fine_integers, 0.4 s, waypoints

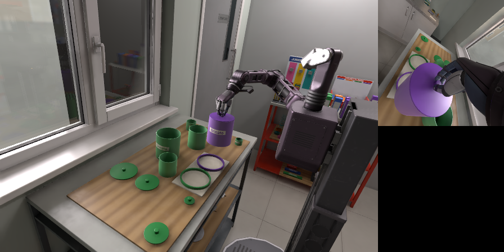R 411 -50 266, 2 7 -100, 31 95 7, 8, tips 13 29 104, 20 49 105, 5 50 105, -9 36 47, -18 35 43. Base. Camera 66 904 667, 43 -79 -43, -85 -52 9
41077,-4989,26571,4982,30910,1079,758,1293,2893,10414,1992,4857,10522,498,4963,10526,-871,3567,4687,-1828,3483,4250,0,0,0

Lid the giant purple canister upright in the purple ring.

41035,1891,21934,4145,31021,1211,0,1424,4399,9871,1810,3970,10183,480,4251,10199,-842,3544,4707,-1798,3481,4240,3,11,0
